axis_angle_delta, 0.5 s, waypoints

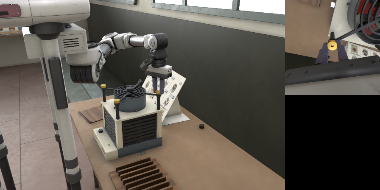R 548 -63 292, 1 0 -100, -47 88 0, 23. Base. Camera 37 -982 725, 39 83 -40, 90 -43 -2

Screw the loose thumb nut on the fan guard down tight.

position: -0.1 -0.1 0.0; rotation: 0.01 0.00 -1.00 65.8; gripper: 1.4
base: -0.1 0.0 0.0
